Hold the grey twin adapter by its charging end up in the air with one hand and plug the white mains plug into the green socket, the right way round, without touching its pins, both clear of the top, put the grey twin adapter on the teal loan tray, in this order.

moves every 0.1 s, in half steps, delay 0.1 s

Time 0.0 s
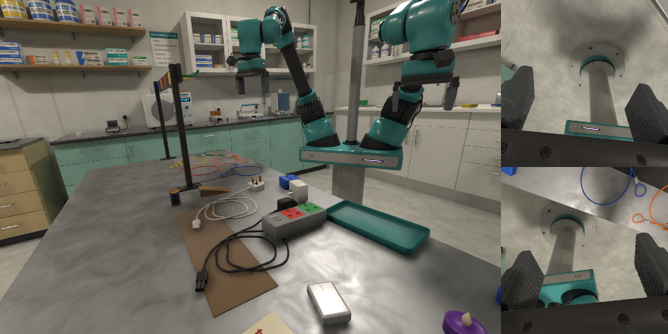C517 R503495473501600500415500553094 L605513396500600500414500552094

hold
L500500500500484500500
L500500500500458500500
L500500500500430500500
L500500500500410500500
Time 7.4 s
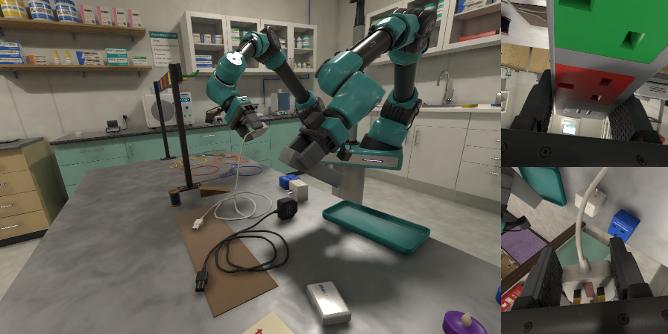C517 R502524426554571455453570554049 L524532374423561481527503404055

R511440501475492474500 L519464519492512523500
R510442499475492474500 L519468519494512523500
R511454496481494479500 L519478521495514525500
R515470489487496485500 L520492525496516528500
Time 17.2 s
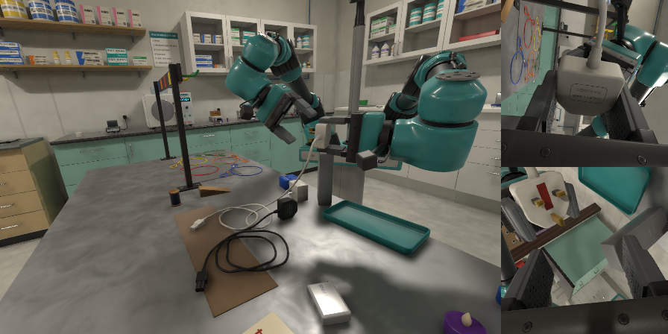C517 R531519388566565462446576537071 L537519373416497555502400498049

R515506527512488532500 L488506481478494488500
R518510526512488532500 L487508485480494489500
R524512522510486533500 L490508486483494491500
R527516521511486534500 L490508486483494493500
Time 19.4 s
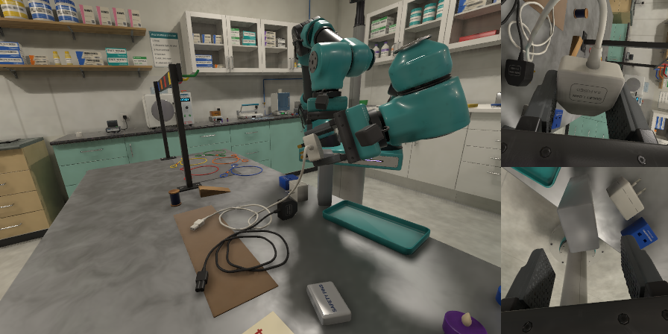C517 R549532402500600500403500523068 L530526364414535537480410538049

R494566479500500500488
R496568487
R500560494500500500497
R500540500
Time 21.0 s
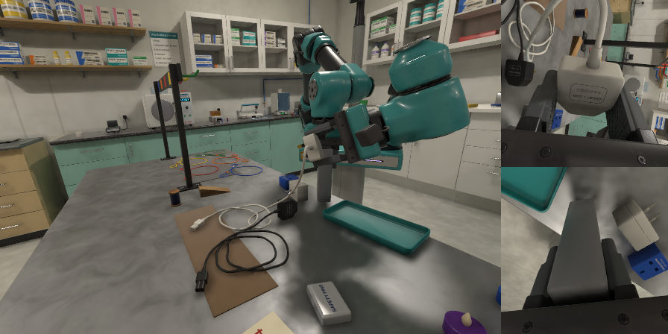C517 R547546398500600499403501523035 L530526364414535537480410539049

R466450471484504490500 L503504495493498496500
R454458458478506484500 L502508493493498496500
R446466452476508482500 L504506493491498497500
R440470447473508481500 L504508493490498495500
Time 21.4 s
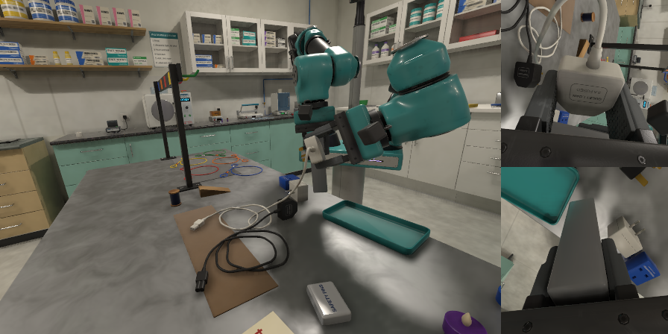C517 R539536391510599486404513525035 L530527363414539534477413543049

R440472447471508482500 L503508491490496495500
R440472447471508482500 L503508491490496495500
R440470447471508482500 L505506490488498495500
R441470449473508481500 L504508493490498495500
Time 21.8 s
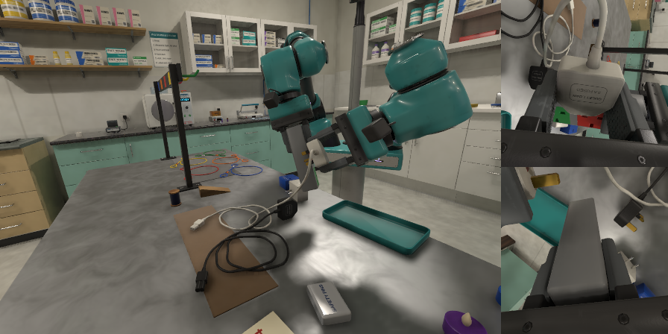C517 R526530379521591465409532526035 L531528361415545528473417549049

R446472452475508480500 L504508493490496495500
R449474455476506482500 L504506493490498495500
R460482466482504489500 L502504493493498496500
R477490480489504493500 L501504498
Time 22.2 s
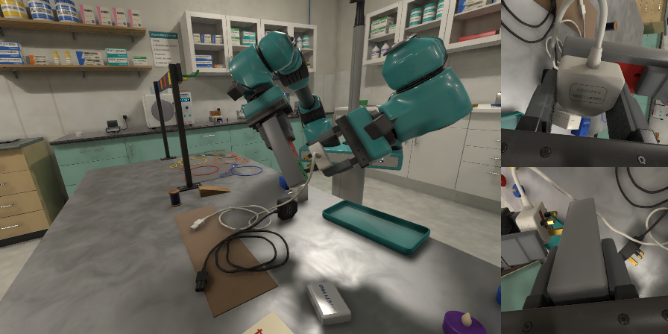C517 R514524370530580448415548524035 L532530359417550524469422555049

R491494490494502495500
hold
R500500500
hold
hold
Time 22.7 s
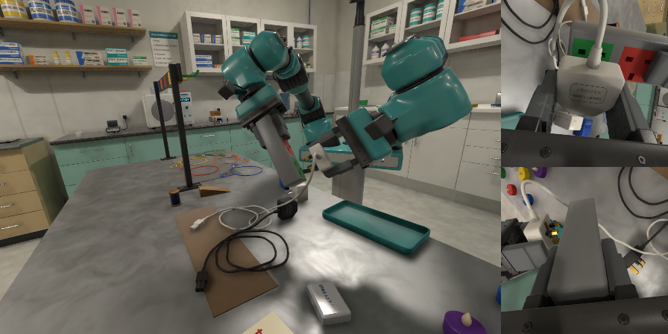C517 R512523368532577445417551523035 L532531359417550523468423555049

L494500500
L486502502500498500500
L480504504
R500498500498500501500 L480506504
L481510506
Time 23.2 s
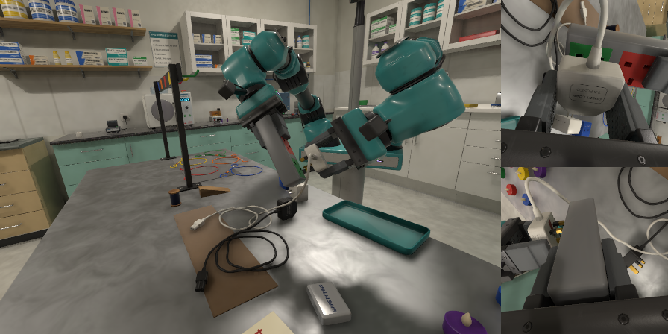C517 R512523368532577445417551523035 L530531359417550522468423555049

R500498500499500498500 L481510506
R502498499498498494500 L481512506
R504496499496498493500 L479514506
R508494500496496493500 L477514507
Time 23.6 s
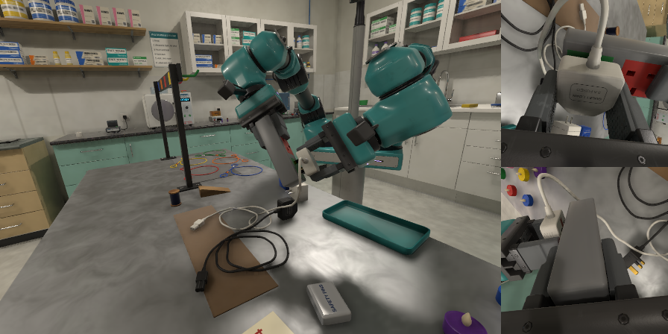C517 R512523368532577445417551523035 L526533360416550522468423555049

R510492499495494491500 L474516510502500499500
R512492498494494487500 L476516510
L478516509
hold
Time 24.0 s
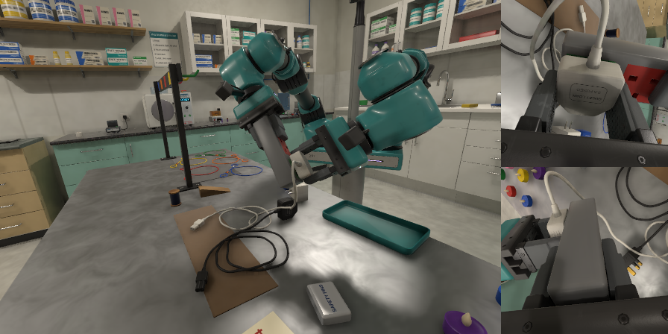C517 R511523368532576444417551522035 L523534360416550522468423555049

L484514509502500499500
hold
hold
R516492497497496490500 L494506506
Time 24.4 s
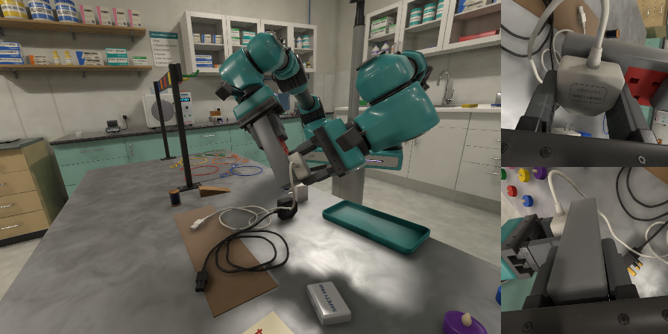C517 R511523368532576444417551522035 L523535361416550522468423555049

R514494498498498494500 L501502504
R510496499499500498500 L506498500
R504498499500500500517 L508496500
R502498499500500500500 L506496500
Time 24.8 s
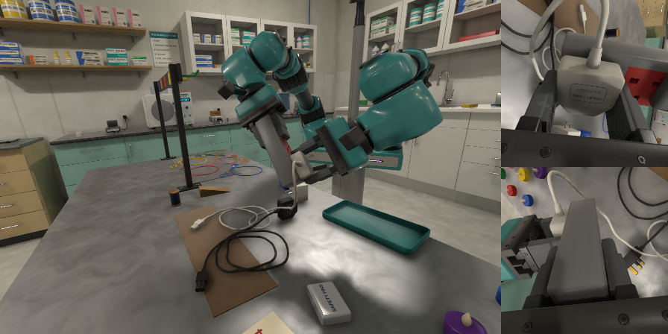C517 R512523368531577444417550523035 L524534361416550522468422554049

hold
hold
R499500502
R495490510
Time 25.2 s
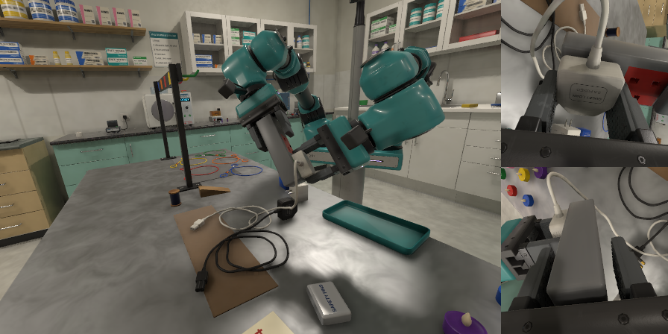C517 R512523368532577444417551523052 L525534361417550522468422554049

R489476518500500500515
R481454533 L502500499
R474438546500500500521 L504500499500500500500
R468436547 L510502499498502494500
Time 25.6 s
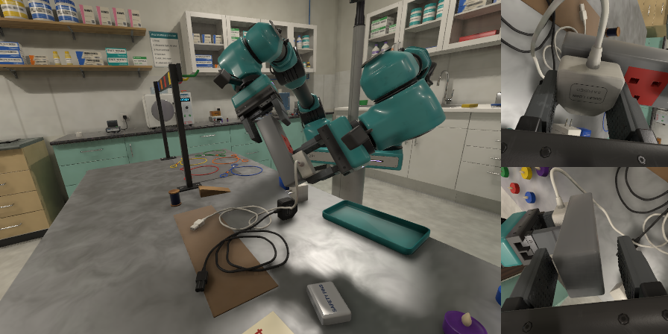C517 R509515373532577444417551523067 L525534361417550522468422554049

R471452542 L521508500494504487500
R473468535 L537514499492504480500
R477482528 L549516497489506472500
R477492522 L553520496486508469500
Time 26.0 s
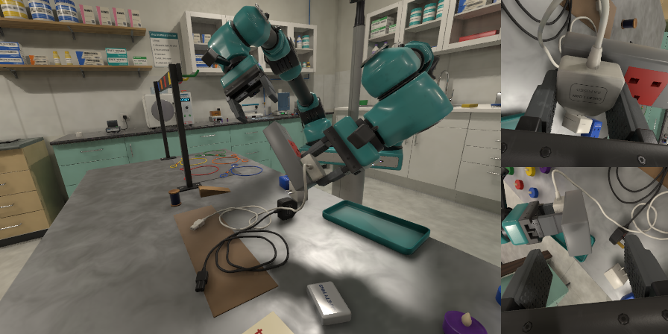C517 R503506382531577444417551523074 L531536360424561522460430559049

R477494522 L554520498486508467500
R475494522 L558520497488506466500
R475492522 L558520497488506466500
R479494519 L558522497486508467500
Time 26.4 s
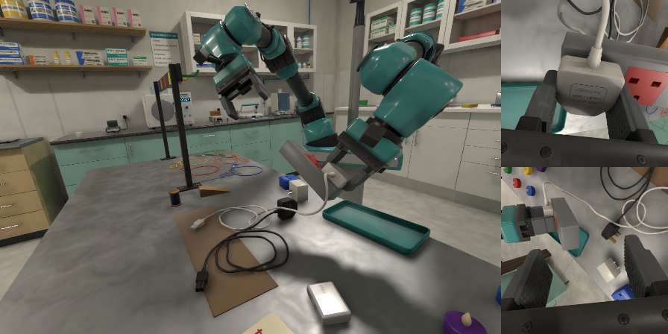C517 R498504387532577444417551523074 L543541360443580518448448568049

R481496519 L558522497486508467500
R486496515 L560522496488508466500
R492498509 L560526498488508466500
L560528498488506466500
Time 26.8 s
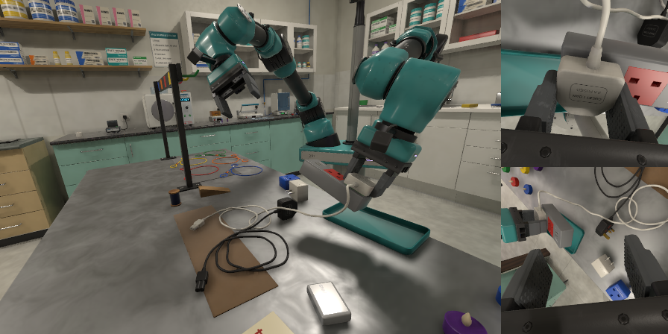C517 R494503390532577444417551523074 L556546359466593512442469575049

R498500501 L558528499488506466500
L554528498488506466500
R500500500 L552524499487506471500
L537518499491506478500
